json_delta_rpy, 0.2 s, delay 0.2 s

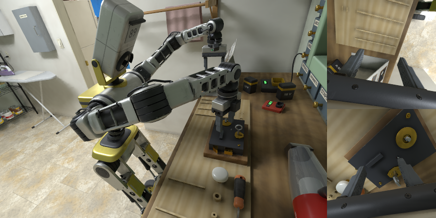R 501 -18 120, 0 0 -100, 54 84 0, 65. L 434 310 220, 0 0 -100, -100 9 0, 70. Base. Camera 491 -573 539, -33 79 -52, 94 31 -14

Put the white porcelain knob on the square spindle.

{"right": {"position": {"x": -1.4, "y": -32.1, "z": 0.2}, "rotation": {"roll": 0.1, "pitch": 0.0, "yaw": 21.6}, "grip": 0.60}}
